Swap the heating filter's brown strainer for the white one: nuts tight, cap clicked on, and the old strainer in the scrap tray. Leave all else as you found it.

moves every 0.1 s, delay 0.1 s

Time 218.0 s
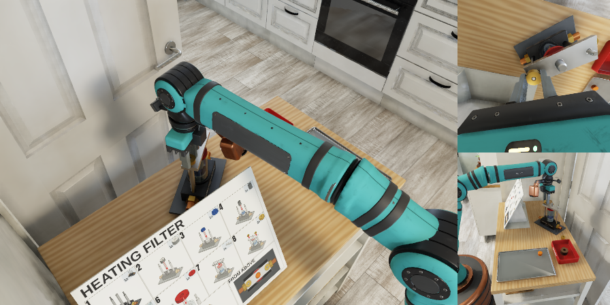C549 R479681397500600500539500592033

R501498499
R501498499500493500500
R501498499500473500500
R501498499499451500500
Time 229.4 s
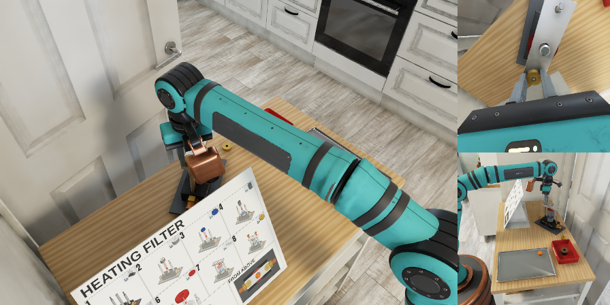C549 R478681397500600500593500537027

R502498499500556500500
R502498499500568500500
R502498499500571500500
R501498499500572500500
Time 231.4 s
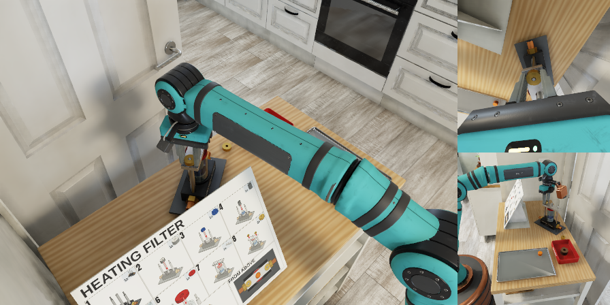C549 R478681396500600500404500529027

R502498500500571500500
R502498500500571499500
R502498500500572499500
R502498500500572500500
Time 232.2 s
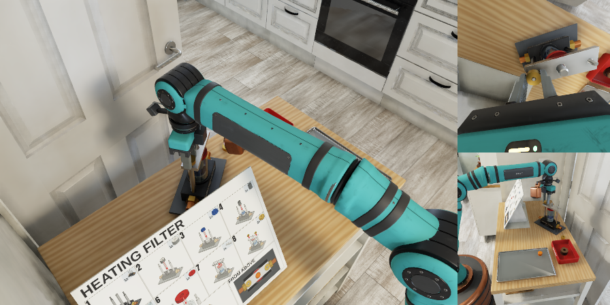C549 R478681397500600500529500596027

hold
hold
R501499500
R501499500500491500500
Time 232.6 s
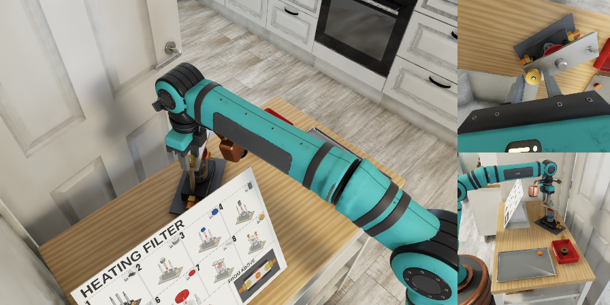C549 R479681396500600500540500591038

R501499500500470500500
R501499500500449500500
R501499500500434500500
R501498499500429500500
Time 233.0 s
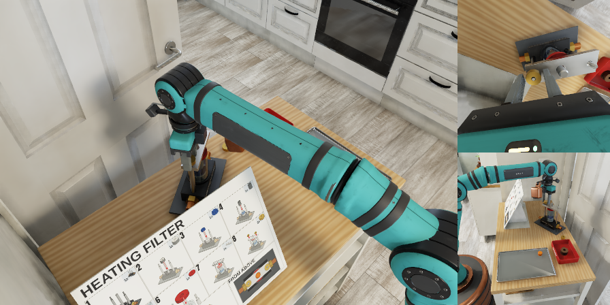C549 R479681397500600500507500600038

R502498499500428500500
R502498499500427500500
R502499500500427500500
R501499500500427500500
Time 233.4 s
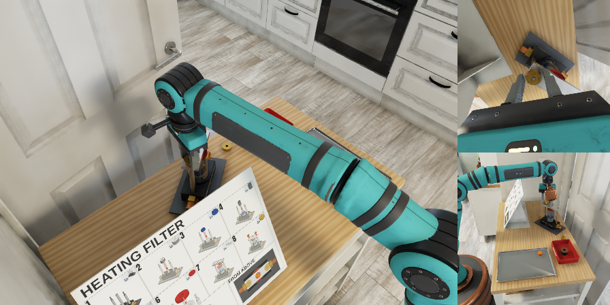C549 R479681397500600500433500574038

R501499500500427501500
R501498499500427501500
R502498499500427501500
R502498499500428501500
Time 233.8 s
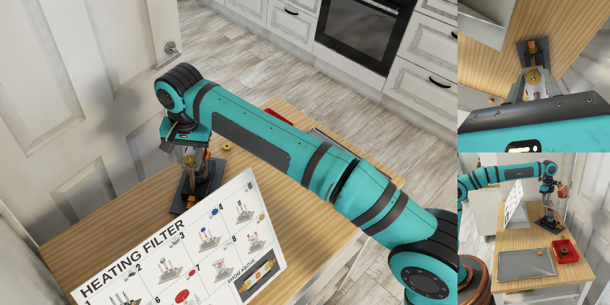C549 R478682397500600500400500502038

R502498500500428501500
R501498500500428501500
R501498500500427500500
R501499499500427500500
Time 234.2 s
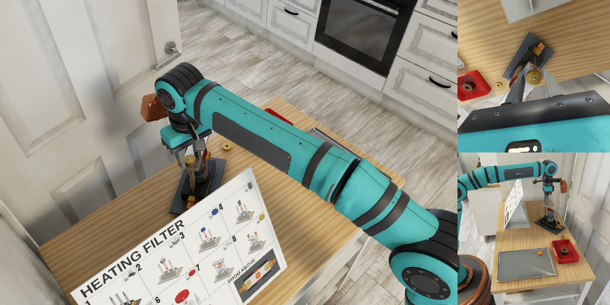C549 R479681397500600500430500429038

R501499499500427500500
R502499500500427501500
R502498500499427501500
R502498500499427500500
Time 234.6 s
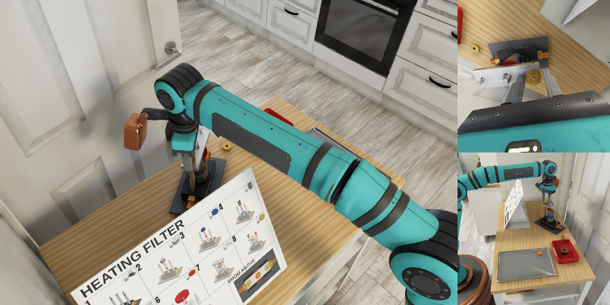C549 R478681397500600501504501400038

R501498500499428500500
R501499499500431500500
R501499499500441500500
R502499499500455500500
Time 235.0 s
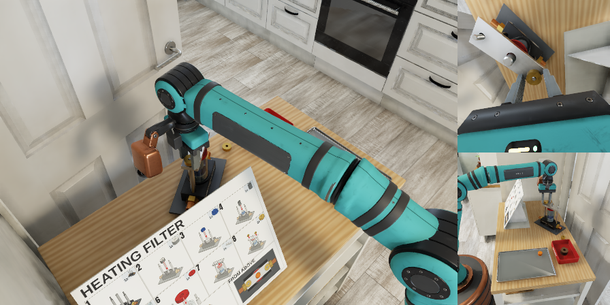C549 R478681397500600500575500433038

R501498500500473500500
hold
hold
hold
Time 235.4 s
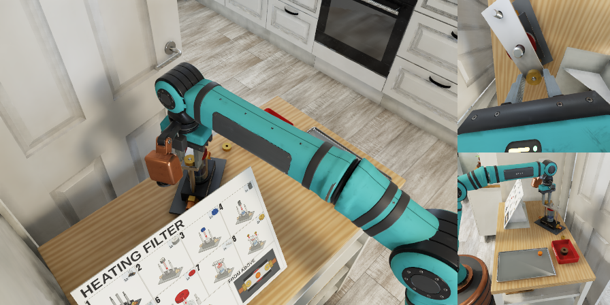C549 R478681397500600500592500460038

hold
R502499499500500500462
hold
hold
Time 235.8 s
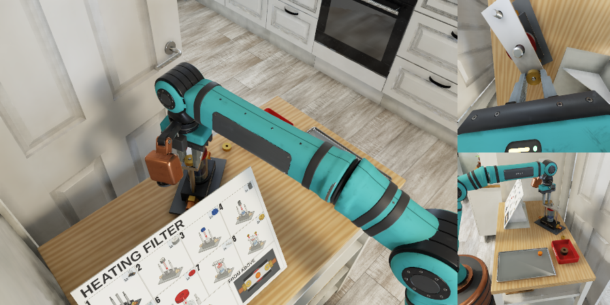C549 R479681397500600500592500460027

hold
R501499500500502500500
R501499500500519500500
R501499500500541500500
R501499500500560500500
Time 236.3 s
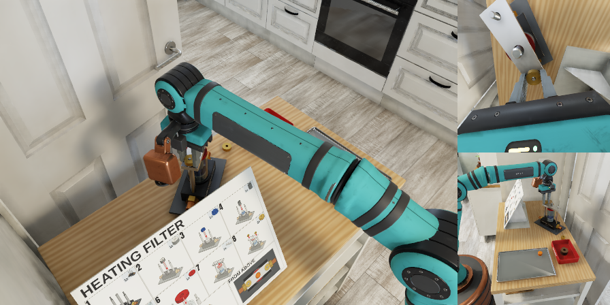C549 R479681397500600500588500452027

R501499500500569500500
R501499500500572500500
R501499500500573500500
R501499500500573500500
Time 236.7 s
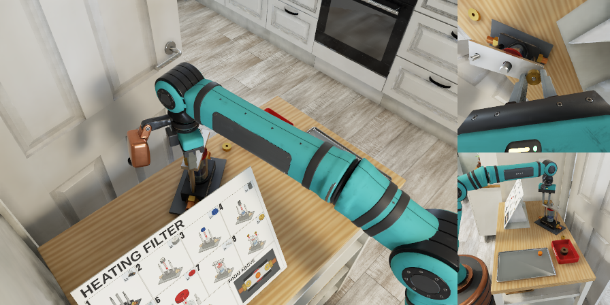C549 R479681397500600500541500409027

R501499500500573500500
R501499500500573500500
R501499500500573500500
R501499500500573500500
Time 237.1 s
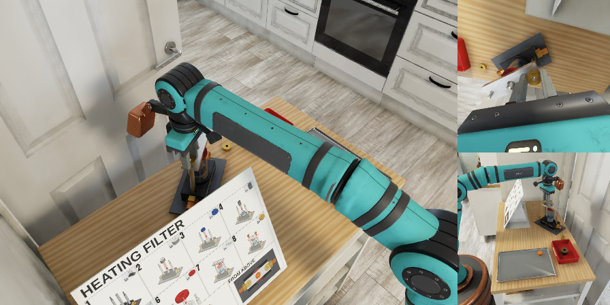C549 R479681397500600500452500412027

R501499500500573500500
R501499500500573500500
R501499500500573500500
R501499500500573499500
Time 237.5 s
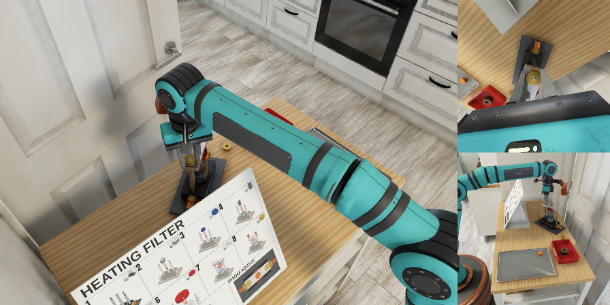C549 R478681396500600500403500475027

R501499500500573499500
R501499500500573499500
R502499500500573499500
R502499500500573499500
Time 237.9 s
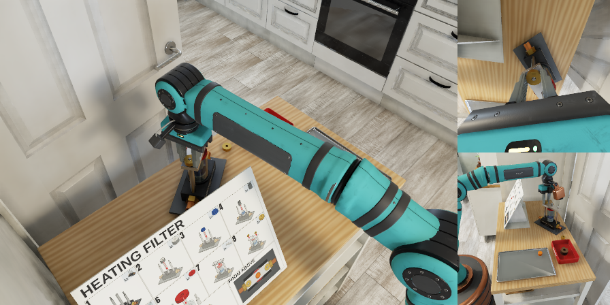C549 R478682397500600500415500553027

R502499500500573499500
R502499500500573499500
R502499500500573499500
R502499500500572499500
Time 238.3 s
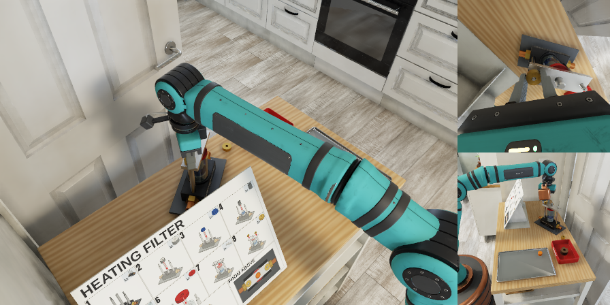C549 R478682397500600500480500598027

R502499500499557500500
R502499500499536500500
hold
R501499500500506500500
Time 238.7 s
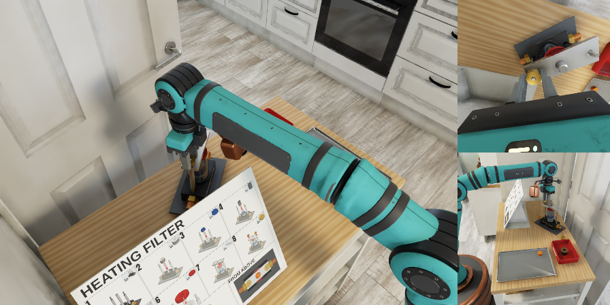C549 R479682397500600500537500593029

hold
hold
R501499500500501500514
hold
hold
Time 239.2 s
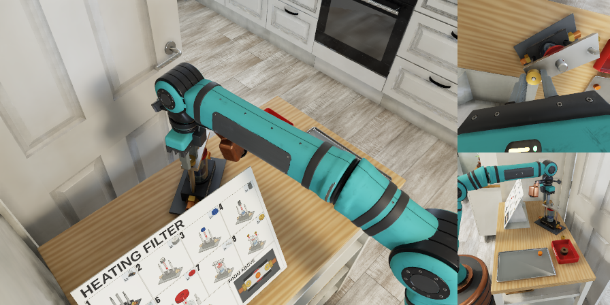C549 R479682397500600500539500592030

hold
R502494499
R502484499
R504474501
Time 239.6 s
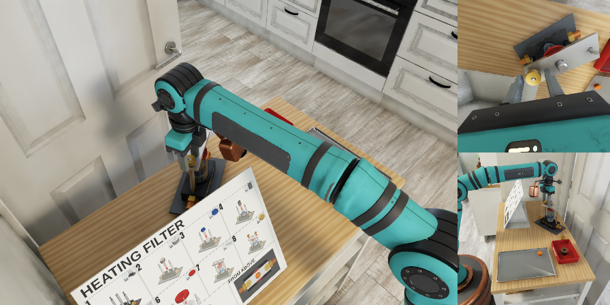C549 R478682397500600499540500592042

R513468506
R524470515
R537478528
R544490540500498500500
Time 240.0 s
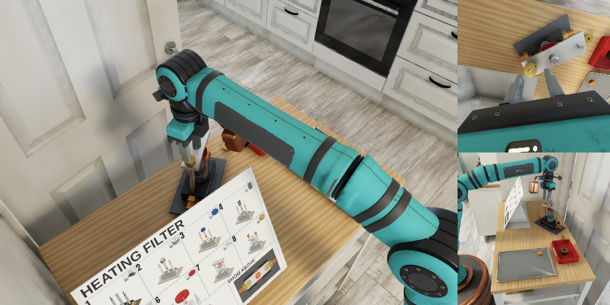C549 R480675398500600499540500592042

R544503551500489500500
R538513554501478500500
R529519552501463500500
R521522546501451500500
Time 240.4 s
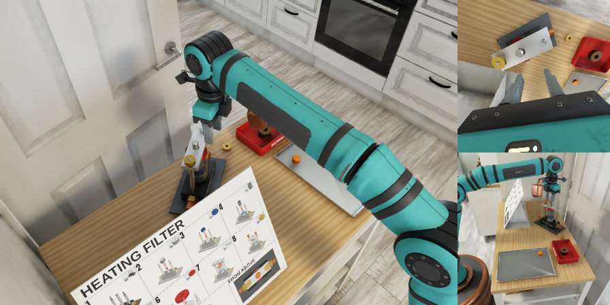C549 R494672413500600499531501595042

R515523540501443500500
R511523535501440500500
R508524531501439500500
R506524528500439500500
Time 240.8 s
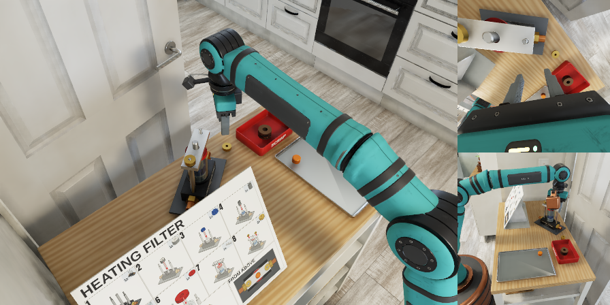C549 R499680427500600500475500597042

R504525526500440500500
R504526524500440500500
R503528522501440501500
R502529520501440501500
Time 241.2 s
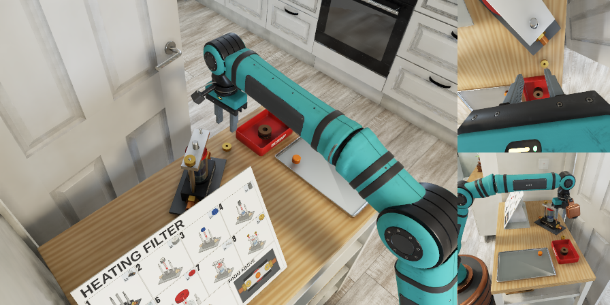C549 R500688436501600499420501559042

R502531518501440501500
R501534518500440501500
R501537516500440500500
R501539513500443500500
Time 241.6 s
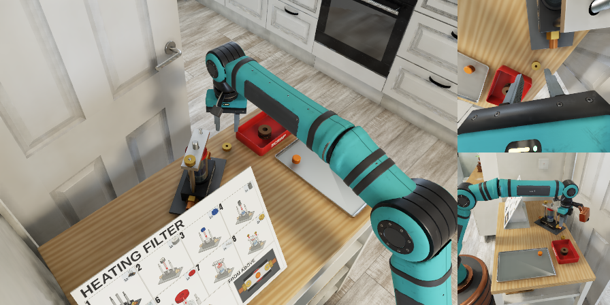C549 R500699443500600500400500496042

R501539509500449501500
R501535506500459501500
R501528503500471501500
R501518501501482500500
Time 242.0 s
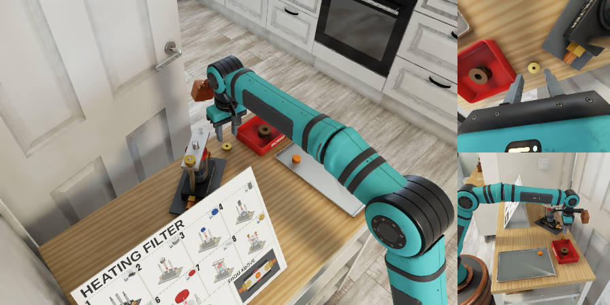C549 R500712447500600500420500441042

R501509500500491500500
hold
hold
hold
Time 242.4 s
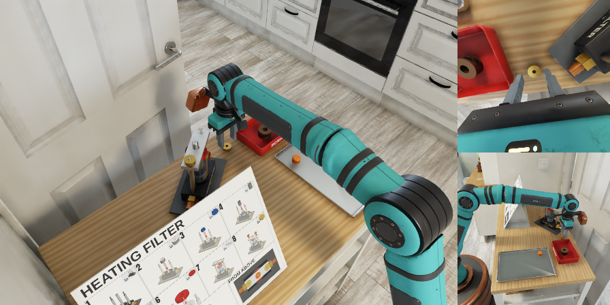C549 R500716447500600500430500428042

R501499499
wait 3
R500513499
R500525499
R500526499
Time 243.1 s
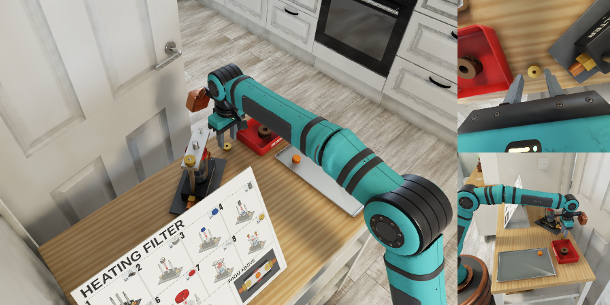C549 R500717447500600500430500428042

R501515499
hold
hold
hold
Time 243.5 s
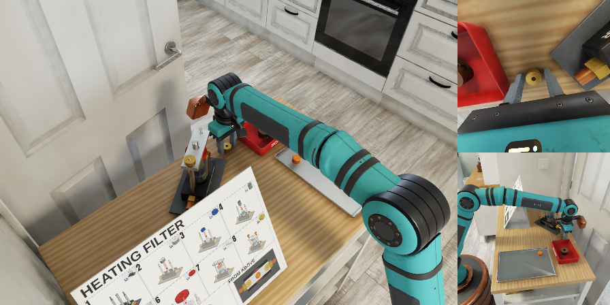C549 R500724447500600500430500428042

hold
R501499500500500500460
R501499500500500500460
R501499499500500500460
hold
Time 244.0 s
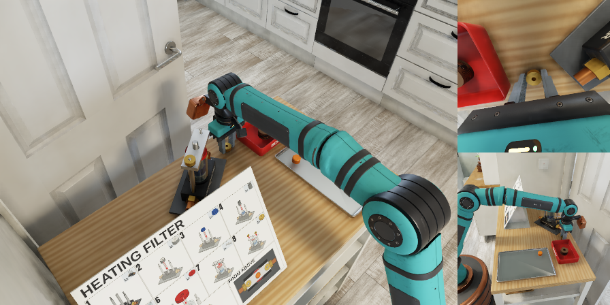C549 R500724447500600500430500428027

R501491499501498501500
R501476499501495501500
R501457499500487501500
R500442498500476500500
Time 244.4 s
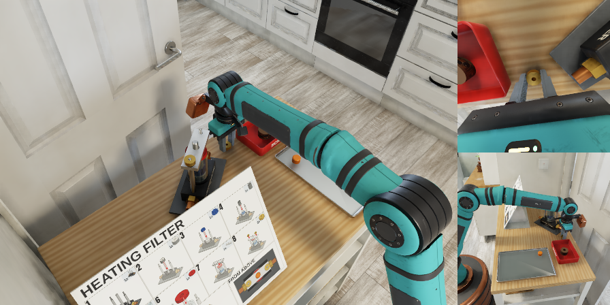C549 R500721447500600500432500426027

R499433498500465500500
R498429496500456500500
R497428494500450500500
R496429493499446500500
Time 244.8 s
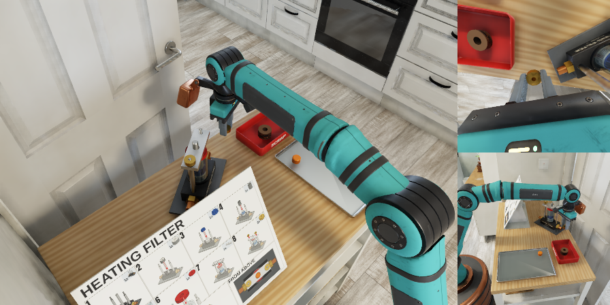C549 R499700446500600501465500406027

R495431491499443500500
R494433490499442500500
R493435488500442500500
R491437486500442500500
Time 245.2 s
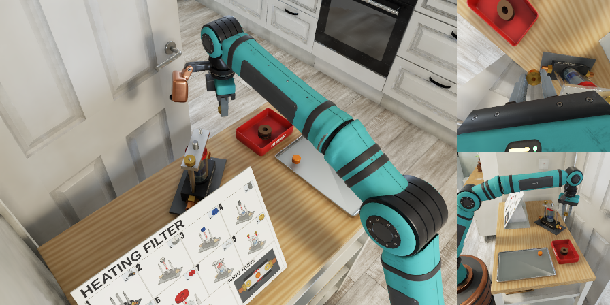C549 R497678443500600500528500404027

R489439483500441500500
R486441479500441500500
R483447475500443500500
R480455470500447499500
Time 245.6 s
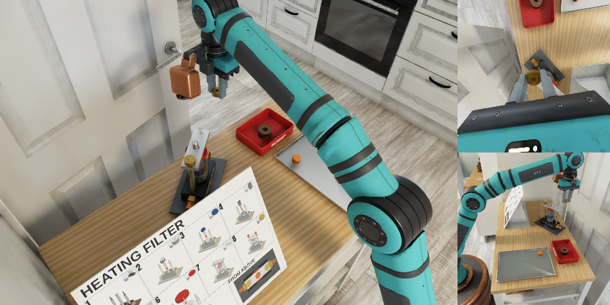C549 R494659438499600500581501441027

R477475468500451499500
R477500468500455499500
R481525472499457500500
R487546478499457500500
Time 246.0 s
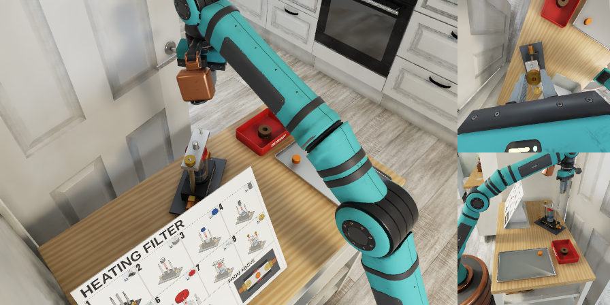C549 R486652428500600500600500492027

R492554486499460500500
R496553492500467500500
R499541496500477501500
R500528498500485501500
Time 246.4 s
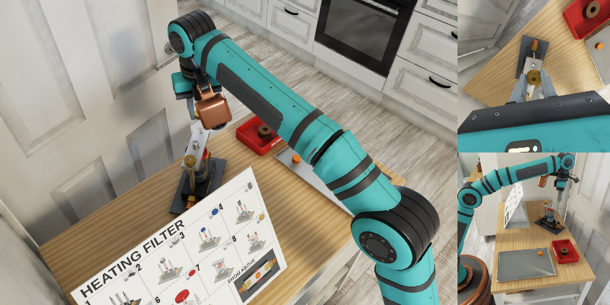C549 R483669423501600500594500534027

R501516498
R501507499500496500500
hold
hold
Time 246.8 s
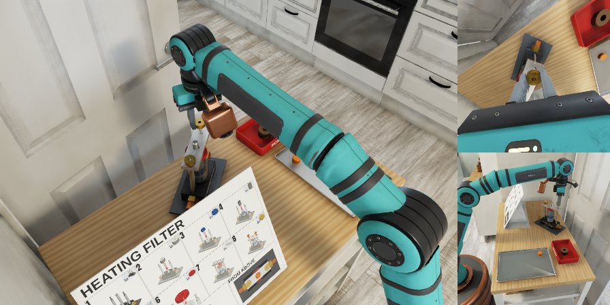C549 R483675423500600500590500543027

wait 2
R502504500
R502510501
R502515501
R501515500
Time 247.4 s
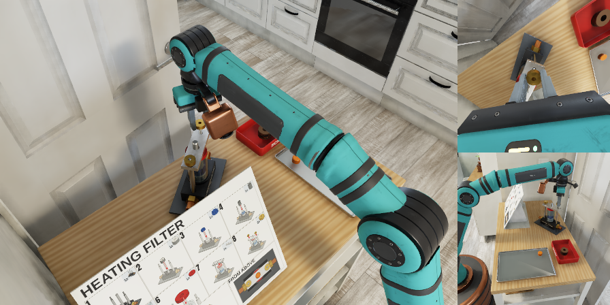C549 R483676423500600500590500544027

R501510499
R501505499
hold
hold
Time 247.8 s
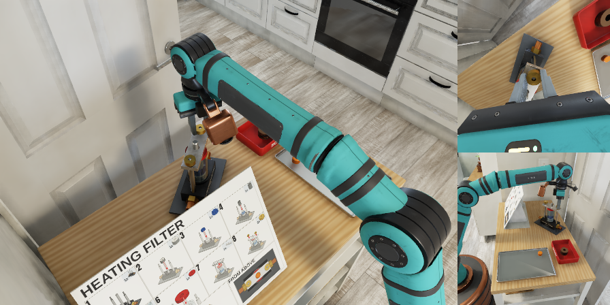C549 R483680423500600500590500544027

R502500500500523500500
R502500500500545500500
R502500500500564500500
R502500500500571500500
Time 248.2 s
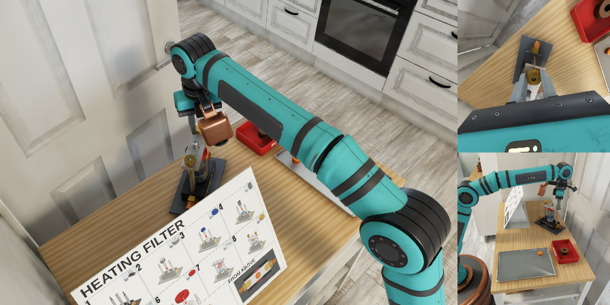C549 R483680423500600500596500526027

R502500500500573500500
R502500500500573500500
R502500499500573500500
R502500499500573500500
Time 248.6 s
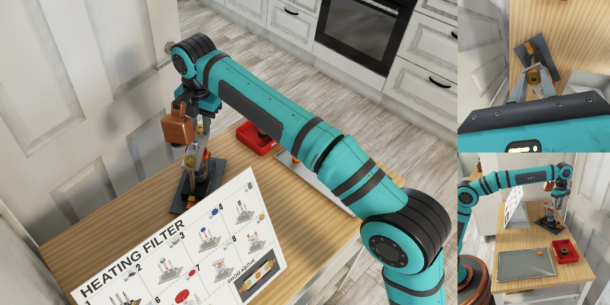C549 R483680423500600500587500450027

R502500499500573500500
R502500499500573500500
R502500499500573500500
R502500499500573499500
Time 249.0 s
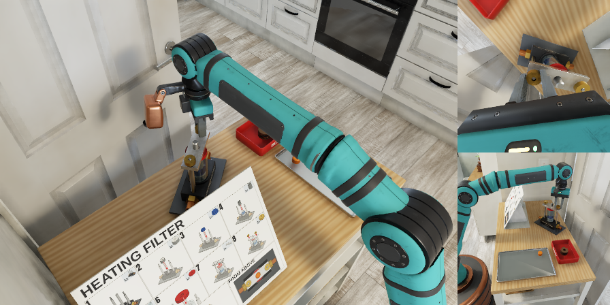C549 R483680423499600500523500403027

R501500499500573499500
R501500499500573499500
R501500500500573500500
R501500500500573500500
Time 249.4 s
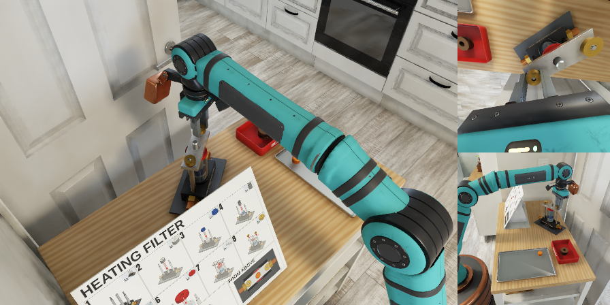C549 R483680423500600500445500416027

R501500500500573500500
R501500500500573500500
R501500500500573500500
R501500500500573500500
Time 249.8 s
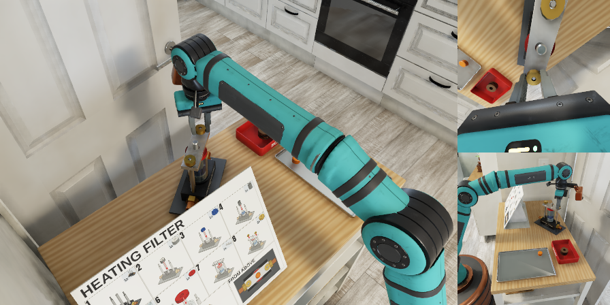C549 R483681423500600500402500483027

R501500500500573500500
R501500500500572500500
R501500500500572500500
R502500500500572500500
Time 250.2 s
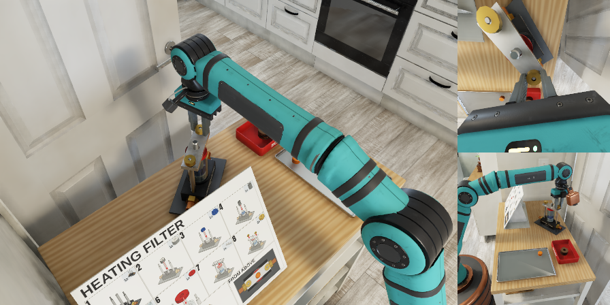C549 R483681423500600501420500560027

R502500500499573500500
R502500500499573500500
R502500500500572500500
R502500500500556500500
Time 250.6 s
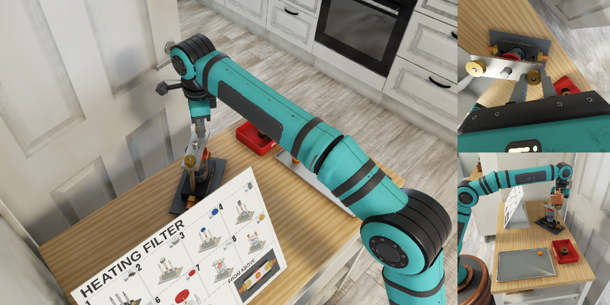C549 R483681423500600500488500599027

R502500500500534500511
hold
hold
hold
